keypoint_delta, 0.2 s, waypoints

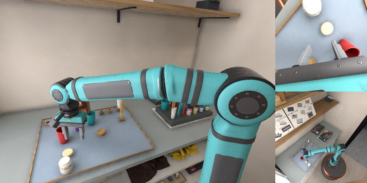R -253 463 496, 0 100 1, -100 0 4, 58. Camera 557, 2 42 91, 100 -5 0

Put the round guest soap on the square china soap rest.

R471512477500499495500499501
